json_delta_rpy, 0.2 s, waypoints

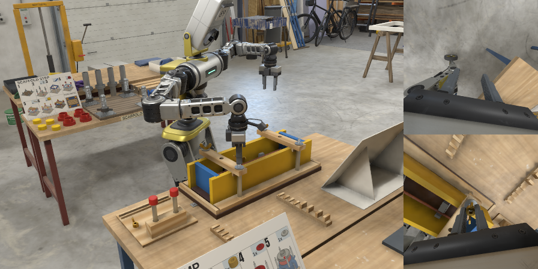R 405 -400 992, 1 1 -100, 37 -93 0, 19. L 269 399 1031, 0 0 -100, 99 -15 0, 50. Base. Camera 857 -1526 1604, -43 81 -39, 89 45 -5

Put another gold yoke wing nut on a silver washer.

{"right": {"position": {"x": 0.3, "y": -0.4, "z": -1.9}, "rotation": {"roll": -0.2, "pitch": 0.3, "yaw": -0.3}, "grip": 0.00}, "left": {"position": {"x": 0.0, "y": 0.0, "z": -0.1}, "rotation": {"roll": -0.1, "pitch": 0.0, "yaw": -0.5}}}
